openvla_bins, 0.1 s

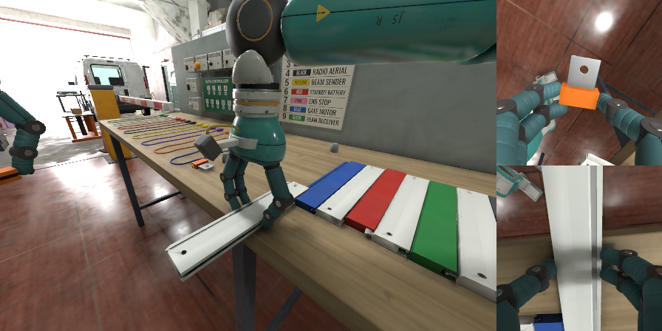R 8 70 283, -2 92 39, -68 -30 67, 42, tips 0 -30 145, 12 29 146, -12 29 146. L -301 8 206, 0 91 40, 29 -39 88, 32, tips 0 26 146, 12 -26 146, -12 -20 146. Base. Head 0 24. Camera 1056, 0 -91 -41

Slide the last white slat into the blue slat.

135 125 134 128 128 128 55 128 128 128 128 128 128 128 128 128 128 128 128 128 128 128 33 128 128 128 128 128 128 128 128 128 128 128 128 128 128
